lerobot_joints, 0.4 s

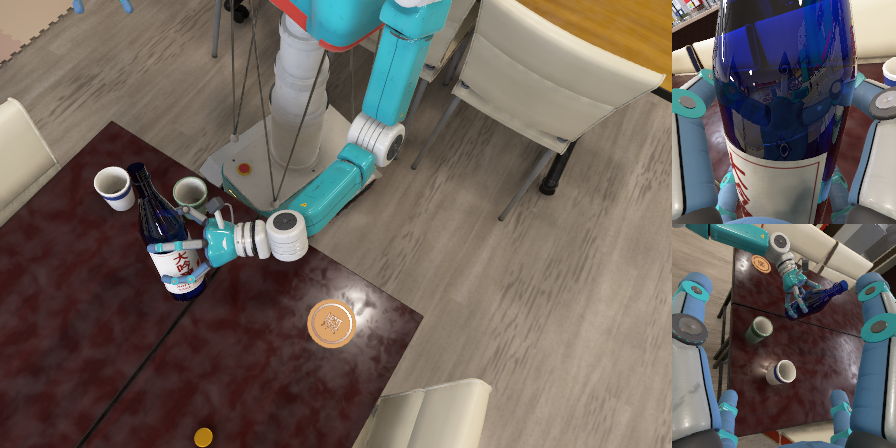R joints 42 44 -25 127 85 -60 87, 394 -53 1071, 16 90 -42, 97 -23 -12, 126, tips 0 -73 123, 72 0 123, 0 72 123, -72 0 123. L joints 17 13 13 84 -101 52 -135, 589 273 862, 77 -62 -16, -53 -76 39, 96, tips 0 56 123, 53 0 123, 0 -53 123, -52 0 123. Torso joints 435. Camera 683 649 1737, -36 -22 -91, -72 69 12
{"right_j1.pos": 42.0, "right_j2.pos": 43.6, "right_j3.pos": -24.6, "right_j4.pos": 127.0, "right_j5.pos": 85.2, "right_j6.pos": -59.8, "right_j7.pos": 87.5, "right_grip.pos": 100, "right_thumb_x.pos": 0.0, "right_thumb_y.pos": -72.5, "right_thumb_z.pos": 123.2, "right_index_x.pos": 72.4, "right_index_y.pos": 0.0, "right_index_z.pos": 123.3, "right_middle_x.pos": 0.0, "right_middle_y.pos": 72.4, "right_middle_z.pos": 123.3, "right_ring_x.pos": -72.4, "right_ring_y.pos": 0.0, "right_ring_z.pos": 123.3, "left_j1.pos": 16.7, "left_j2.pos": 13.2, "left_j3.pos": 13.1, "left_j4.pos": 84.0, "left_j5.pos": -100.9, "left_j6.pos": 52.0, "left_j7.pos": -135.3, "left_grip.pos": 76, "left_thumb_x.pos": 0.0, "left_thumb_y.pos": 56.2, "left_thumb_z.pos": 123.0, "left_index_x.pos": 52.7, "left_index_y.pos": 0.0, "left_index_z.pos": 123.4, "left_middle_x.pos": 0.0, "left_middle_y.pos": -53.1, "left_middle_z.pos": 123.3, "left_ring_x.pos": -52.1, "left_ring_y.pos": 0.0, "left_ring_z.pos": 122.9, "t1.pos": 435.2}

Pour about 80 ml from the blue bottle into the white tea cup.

{"right_j1.pos": 41.8, "right_j2.pos": 43.7, "right_j3.pos": -24.6, "right_j4.pos": 127.2, "right_j5.pos": 85.2, "right_j6.pos": -59.8, "right_j7.pos": 87.5, "right_grip.pos": 100, "right_thumb_x.pos": 0.0, "right_thumb_y.pos": -72.5, "right_thumb_z.pos": 123.2, "right_index_x.pos": 72.3, "right_index_y.pos": 0.0, "right_index_z.pos": 123.3, "right_middle_x.pos": 0.0, "right_middle_y.pos": 72.3, "right_middle_z.pos": 123.3, "right_ring_x.pos": -72.3, "right_ring_y.pos": 0.0, "right_ring_z.pos": 123.3, "left_j1.pos": 21.7, "left_j2.pos": 13.7, "left_j3.pos": 6.9, "left_j4.pos": 81.4, "left_j5.pos": -111.4, "left_j6.pos": 50.5, "left_j7.pos": -138.1, "left_grip.pos": 64, "left_thumb_x.pos": 0.0, "left_thumb_y.pos": 26.8, "left_thumb_z.pos": 120.3, "left_index_x.pos": 10.7, "left_index_y.pos": -2.0, "left_index_z.pos": 113.4, "left_middle_x.pos": 3.0, "left_middle_y.pos": -9.2, "left_middle_z.pos": 112.3, "left_ring_x.pos": -13.0, "left_ring_y.pos": -2.0, "left_ring_z.pos": 114.9, "t1.pos": 435.4}
